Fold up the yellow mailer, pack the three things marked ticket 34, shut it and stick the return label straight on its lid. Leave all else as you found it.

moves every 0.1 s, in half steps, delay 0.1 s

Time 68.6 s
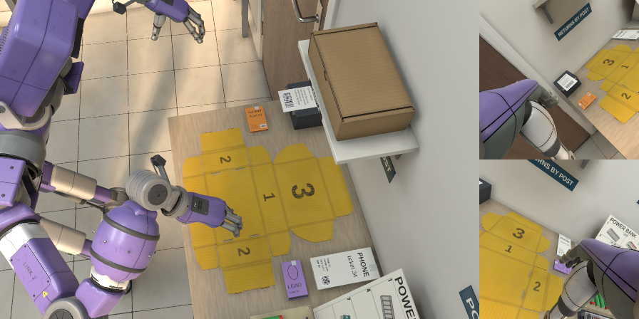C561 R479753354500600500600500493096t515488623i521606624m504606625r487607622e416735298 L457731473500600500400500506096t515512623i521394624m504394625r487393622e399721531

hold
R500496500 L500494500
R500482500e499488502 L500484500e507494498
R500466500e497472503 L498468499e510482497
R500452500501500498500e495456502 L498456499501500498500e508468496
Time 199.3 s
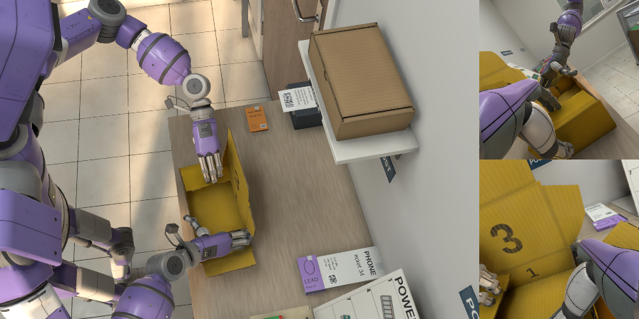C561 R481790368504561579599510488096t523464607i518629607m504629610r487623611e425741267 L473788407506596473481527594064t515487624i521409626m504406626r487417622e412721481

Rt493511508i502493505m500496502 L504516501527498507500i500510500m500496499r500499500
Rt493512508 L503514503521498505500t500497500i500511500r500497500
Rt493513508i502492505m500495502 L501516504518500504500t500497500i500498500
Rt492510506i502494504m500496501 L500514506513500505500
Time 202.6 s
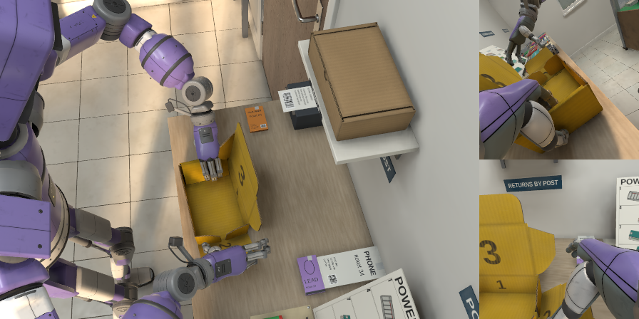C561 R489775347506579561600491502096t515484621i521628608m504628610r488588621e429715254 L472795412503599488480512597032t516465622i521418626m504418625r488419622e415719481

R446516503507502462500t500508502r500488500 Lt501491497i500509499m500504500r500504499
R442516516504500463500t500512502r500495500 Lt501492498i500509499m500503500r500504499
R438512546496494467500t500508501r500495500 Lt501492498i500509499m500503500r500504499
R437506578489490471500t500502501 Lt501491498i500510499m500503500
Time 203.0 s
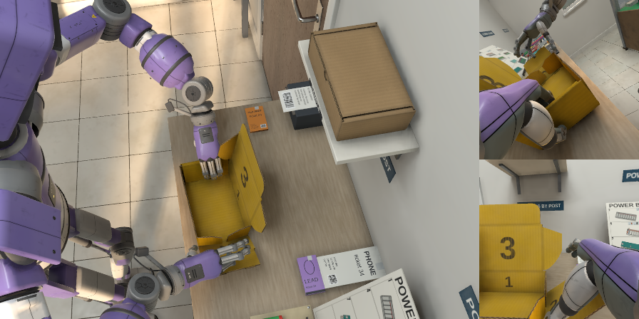C561 R478777348528572564593465499096t515493624i521628608m504628610r488575622e420722253 L472795412503599488480512597022t516459621i521423625m504422624r488423621e415719480

R444502597480486478500t500497500 Lt501490497i499511499m500503500r500503500
R445504604479486482500t500498500e521578562 Lt501488495i499512498m500504499
R449502605477486486500t501502500e527576570 Lt502486494i499513497m500505499
R450502603477486486500e523574580 Lt502485494i500514497m500505499r500503500
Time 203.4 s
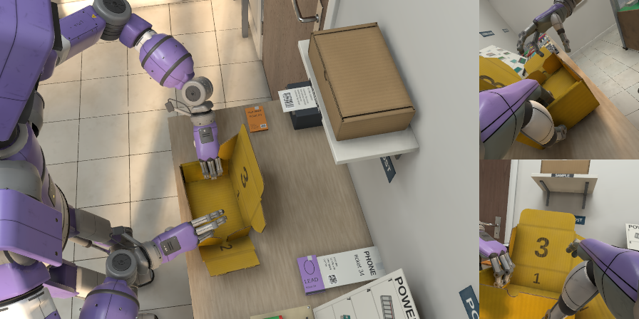C561 R466778366535573558585449512096t515494624i521628608m504628610r488572622e421738262 L472795412503599488480512597020t515459622i521424625m504424625r488426621e415719480

R447502606475484485500t500502500e520574589 Lt502484493i500514497
R447500605475484485500t500499500e518568597 Lt502483493i500515497m500505499
R451502601477486486500t500499500e513560599 Lt503482492r500503500
R454502592480488489500e507550596 Lt503481492i500516497m500505499
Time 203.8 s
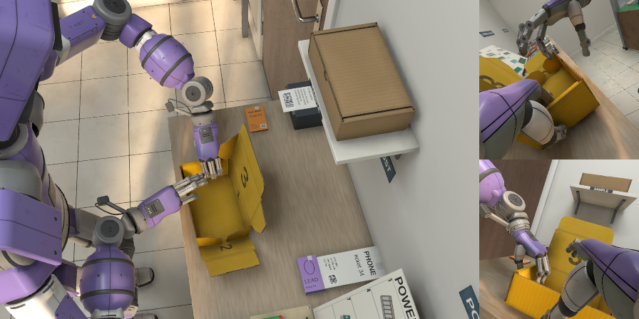C561 R456779386538578550578444529096t515497625i521628608m504628610r488572622e425752280 L472795412503599488480512597019t515458622i521424625m504425624r488427621e415719480

R466500569486490491500t500501500e505532572 Lm500506499r500504500
R476500545489492494500
R495502520
R506502508 Lt502481492i499515497m500505499r500504499
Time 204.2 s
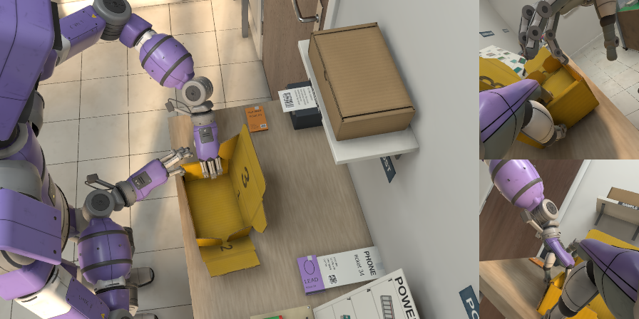C561 R448779401540581543571443540096t515497625i521628608m504628610r488572622e426760295 L472795412503599488480512597015t516457622i521426625m504427624r488428621e415719480

R512504502t500499500
R514504503
R514504503t500502500i500494503m500497501r499534497 Lt502482491i500516496m500506498
R512502502t500491498i500498502m500499502r499540495
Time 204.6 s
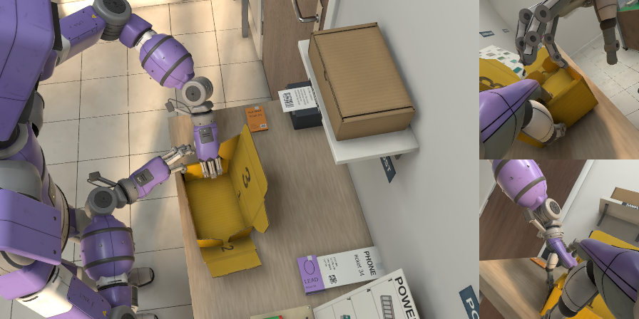C561 R450780402540581543571443541096t515496625i521628608m504628610r488572622e427760296 L472795412503599488480512597012t516455622i521428625m504428624r488429621e415719480

R512502502t500495500i500494506m500494506r500494499
R515504501t500501500i500491508m500489509r500485501
R514504503t500507501i500488509m500487509
R512504502t500507500i500486509m500487508r500495500
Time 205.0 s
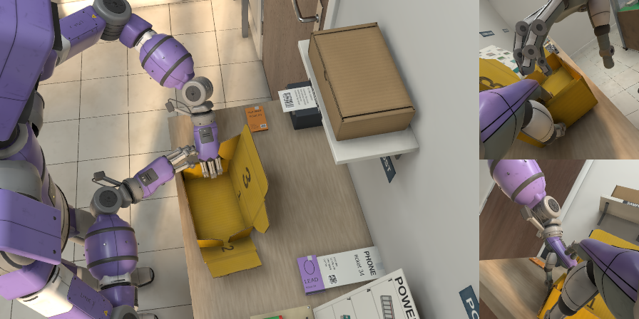C561 R453780403540581543571443541096t515492624i521622614m504622616r487584622e428760297 L472795412503599488480512597010t516454621i521429625m504429624r488430621e415719480

R512504502t500499500i500487507m500487507r500490500
R515508501i500486505m500487505r500489500 Lt503480490i499517495m500506499r500503500
R514514503t500498500i500487503m500487504r500495500 Lt503476487i499519494m500507498r500504500
R512522502t500502500m499487503r500497500 Lt504473485i499521493m500508498r500505499
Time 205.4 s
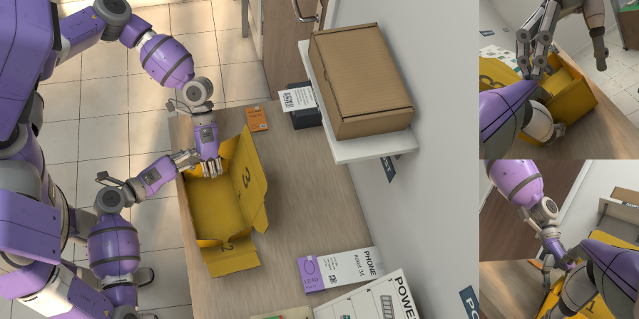C561 R455779403542579544570441540096t515495625i521605624m505612623r487575622e429759297 L472795412502599488479512597009t515454621i521430625m504430623r488430621e415719480

R508526501t500506500i500491501m498489503e508498503 Li499519494r500505499
R504528499t500511500i500488500m498490503 Li499519494m501507499r500506499
R504526499t500510500i500489500 Lt504477487i499520494m501507498
Rt500510500i500490500
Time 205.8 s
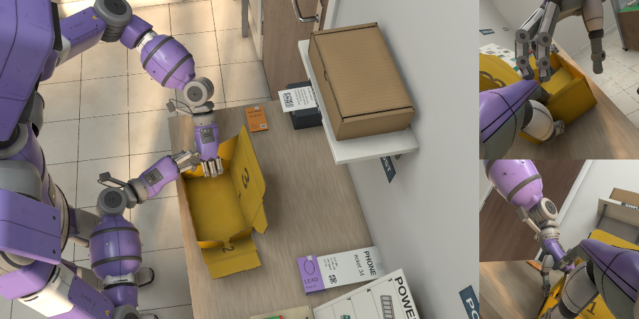C561 R456780403543578545569439540085t515501625i521591626m506610622r487572622e429759297 L472796413501599488479512597003t515450620i521432624m504432623r488432621e415720480

Rt500509500i500489500 Lm500507498
Rt500509500i500489500m498501500 Lt504478488i499518494
Rt500509499i500495499 Lt503480489m500506498
Ri500497499r500504500 Lt503481490i500516495
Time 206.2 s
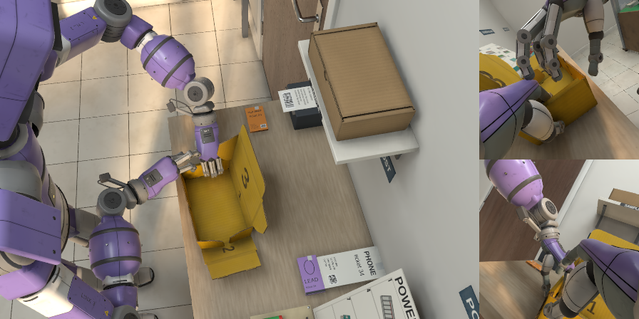C561 R456781403544578545568439539067t515513625i521577626m506612622r487572622e429759296 L472796413501599488479512597003t515451621i521432625m504432623r487433621e415720480

R506516500t501514497i500490498m498490503r500516500 Lm500505498
Rt502528493i500481496m498483505r500514500 Lt503482491
Rt500497501i500501501m498496502r500495500 Lt503483491i499515495
R504516499t499491502i500506502m498491505r500490500 Lt503484492m500504499
